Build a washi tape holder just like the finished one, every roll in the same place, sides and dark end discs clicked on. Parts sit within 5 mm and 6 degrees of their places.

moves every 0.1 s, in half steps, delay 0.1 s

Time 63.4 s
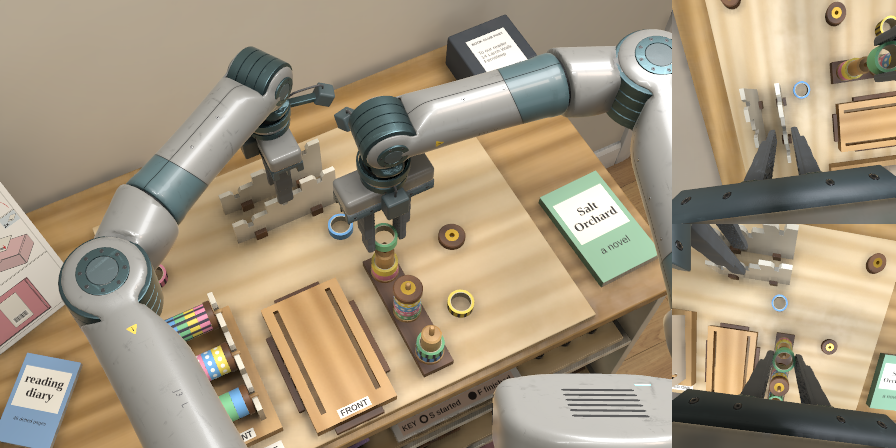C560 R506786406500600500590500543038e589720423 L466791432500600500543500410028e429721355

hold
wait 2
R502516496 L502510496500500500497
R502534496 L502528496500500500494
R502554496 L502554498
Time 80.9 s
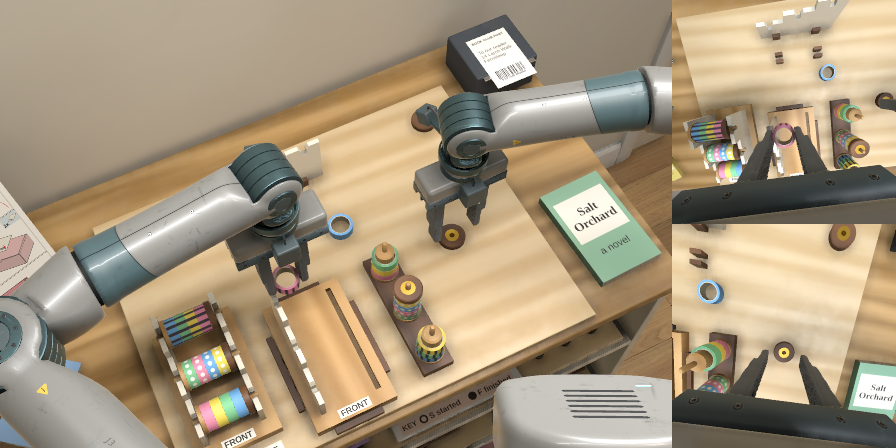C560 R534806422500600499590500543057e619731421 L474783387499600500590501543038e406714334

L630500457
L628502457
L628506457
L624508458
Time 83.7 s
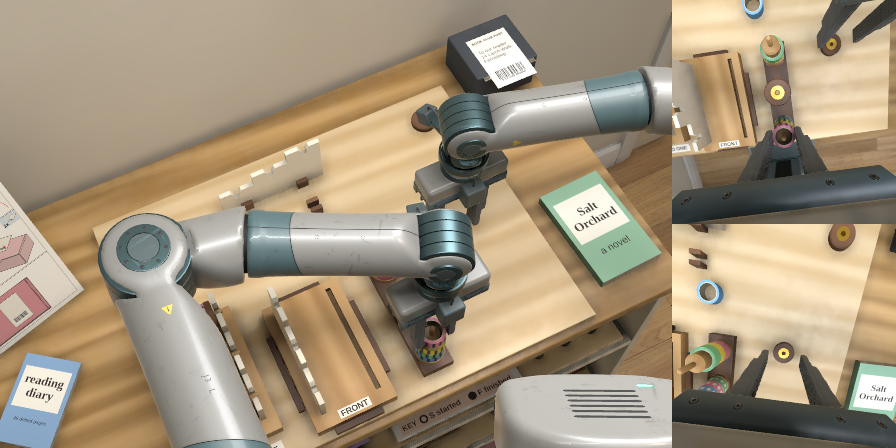C560 R534806422500600499590500543057e619731421 L522796372500600500590500543039e439719361

L498504498
hold
hold
hold
L500486498
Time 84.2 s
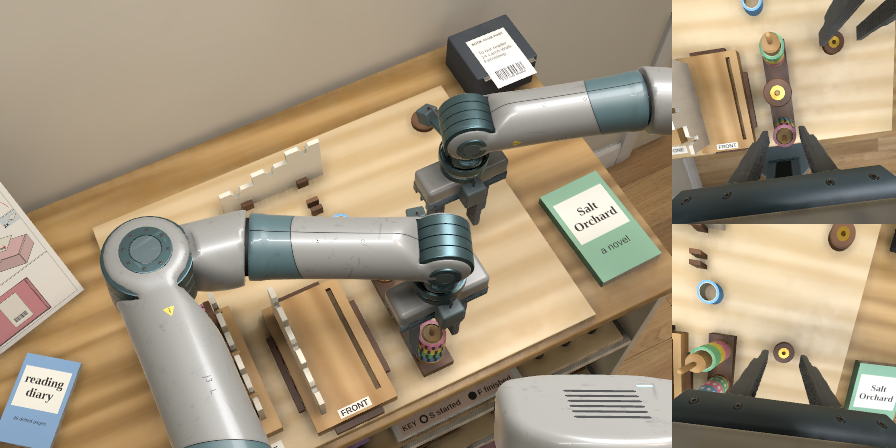C560 R534806422500600499590500543057e619731421 L522798372500600500590500543055e439721361

L496472502
L482460519
L466456541
L450456568
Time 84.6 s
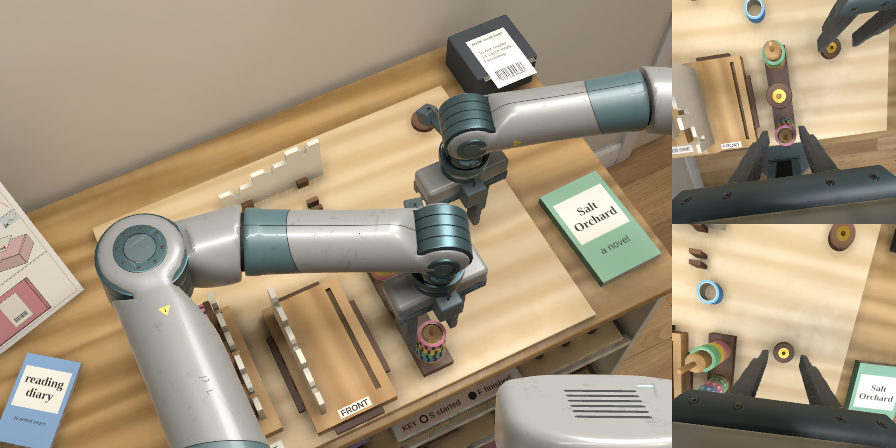C560 R534806422500600499590500543057e619731421 L521793374500600500590500543055e439718360

L436456587
R498498498 L430458596
L427458598e477476484
L427462600
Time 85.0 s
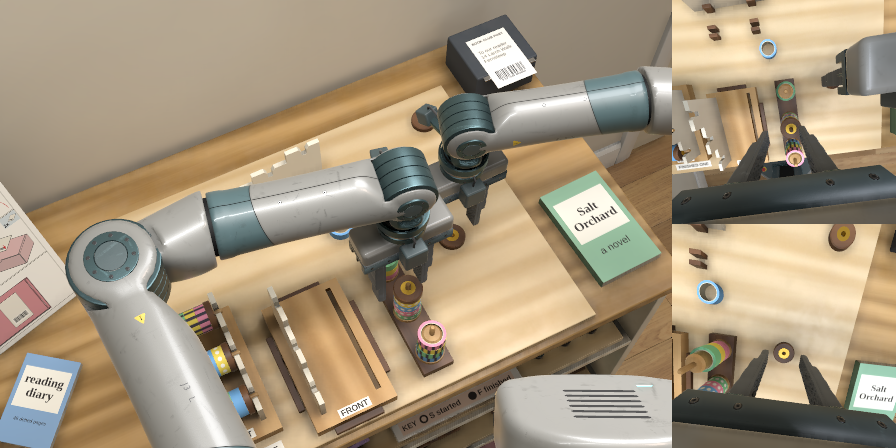C560 R534806422500600499590500543057e619731421 L510786390500600499590500543055e433714357

L425464600
L425468600
L425470600
L428474596
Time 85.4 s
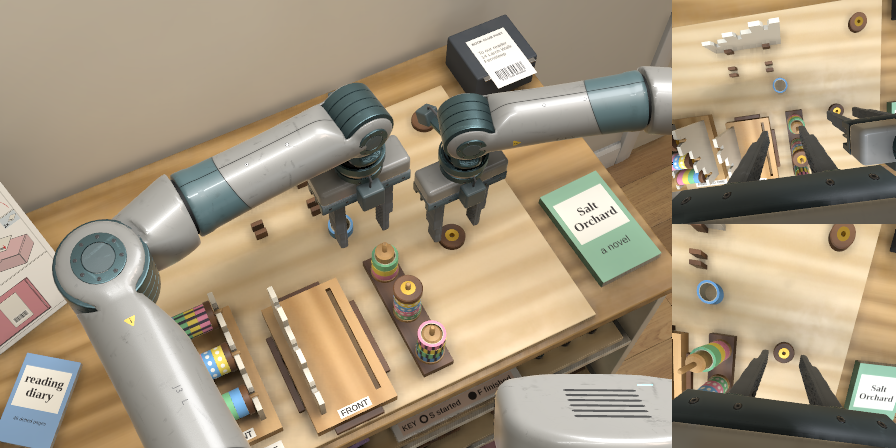C560 R534806422500600500590500543057e618731421 L496780408500600499590500543055e430711355

L434480587
L450488568
L466496545
L482502525
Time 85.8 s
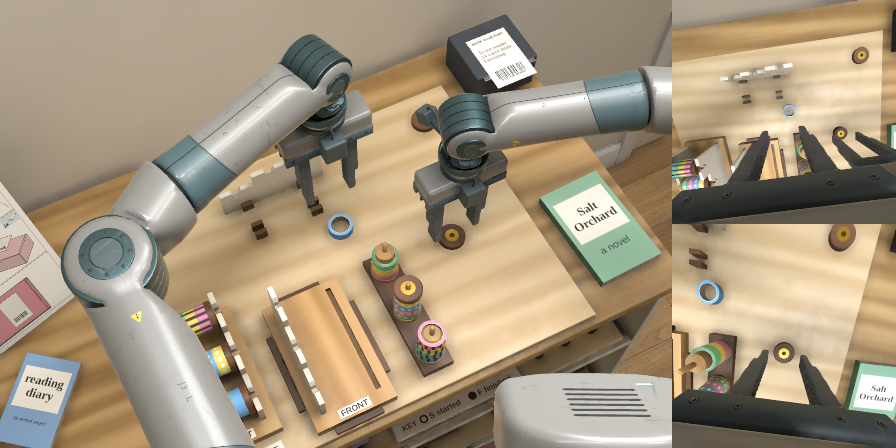C560 R534806422500600499590500543057e619731421 L485777423500600499590500543055e433712356

L491504511
hold
hold
hold
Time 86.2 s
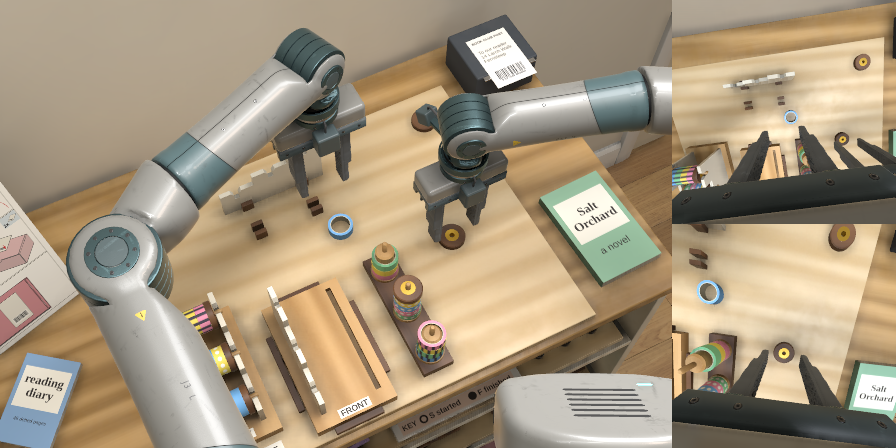C560 R534806422500600499590500543057e619731421 L484778426500600500590500543055e434712357

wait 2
R498512496
R498526498
R498538498502502498500
R498538498
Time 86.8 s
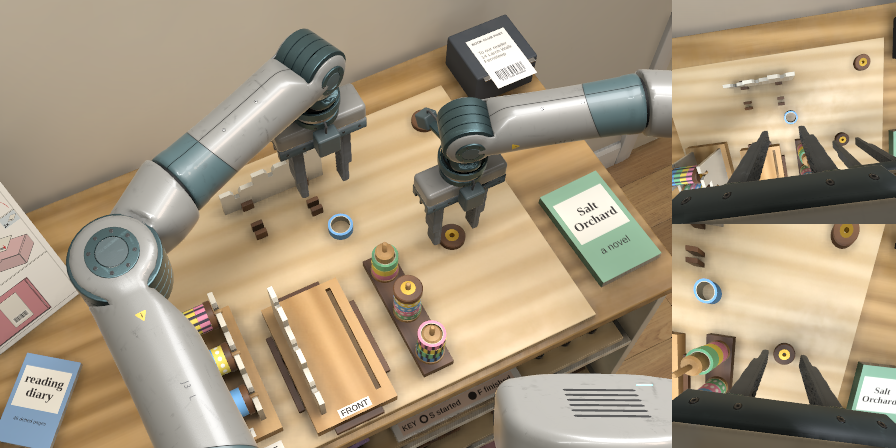C560 R533809422500600499590500543057e618732421 L484778426500600500590500543055e434712357

R498530496
R498518498
hold
R500502498
